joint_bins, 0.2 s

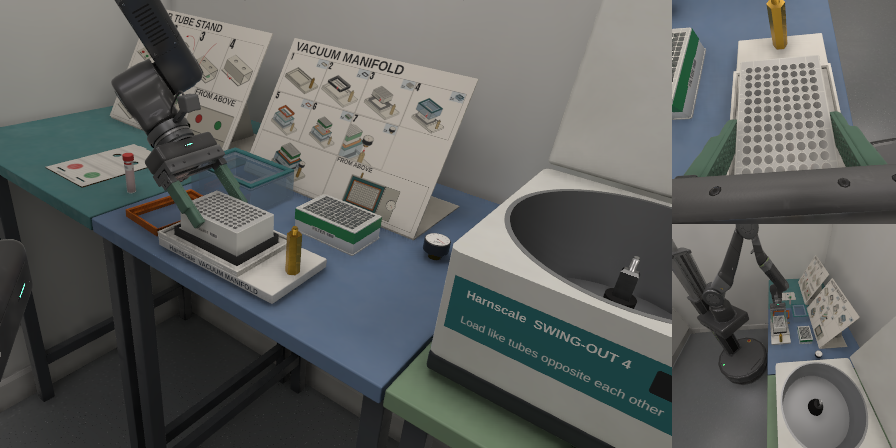R joints -44 48 98 120 -59 138, 434 173 890, 47 -58 -67, -78 -63 0, 82. Torso joints 489. Base. Camera 368 -595 1281, 29 84 -47, 96 -28 9

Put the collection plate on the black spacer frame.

128 129 128 128 128 128 216 128 128 128 128
